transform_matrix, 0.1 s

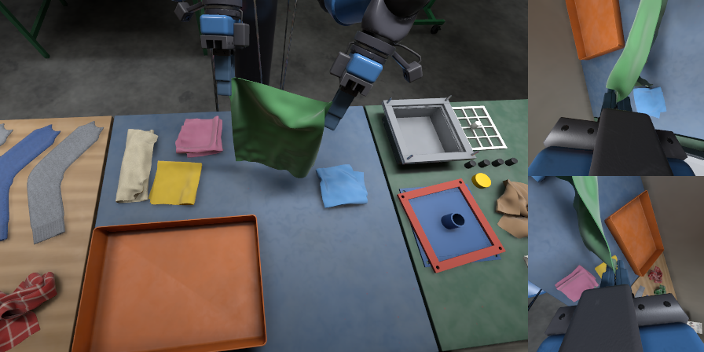R 383 -48 319, 62 1 -79, 76 -25 59, 6. L 454 164 319, 49 -30 -82, -78 26 -56, 6. Base. Camera 738 10 704, -39 5 -92, 0 100 6
right matrix: 0.194 0.764 0.615 0.383 0.967 -0.254 0.012 -0.048 0.165 0.593 -0.788 0.319; gripper: 0.006
left matrix: -0.382 -0.785 0.488 0.454 -0.917 0.259 -0.303 0.164 0.111 -0.563 -0.819 0.319; gripper: 0.006
base: 0.000 0.000 0.000

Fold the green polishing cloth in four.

stay
